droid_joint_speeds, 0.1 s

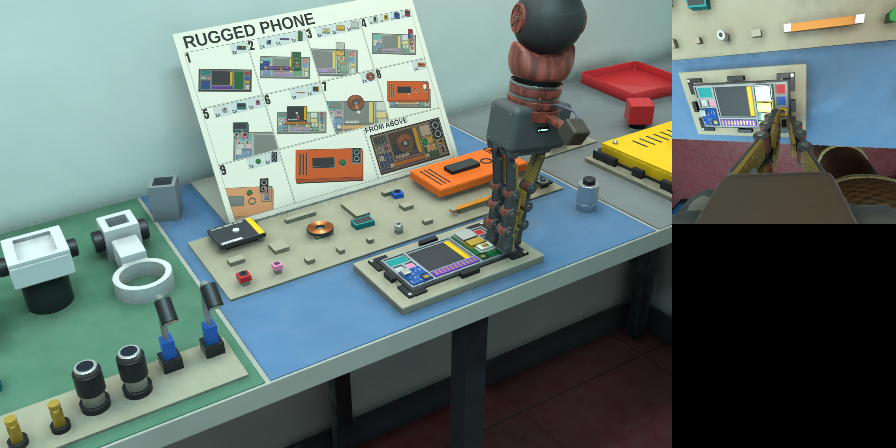R joints -35 17 45 106 45 11 -16, 365 277 36, -2 15 -99, 11 -98 -15, 12. Torso joints 256. Camera -375 778 545, 83 -29 -48, -36 -93 -6

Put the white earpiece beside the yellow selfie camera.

[0.00, 0.00, 0.00, 0.00, 0.00, 0.00, 0.00, 0.87, 0.000]
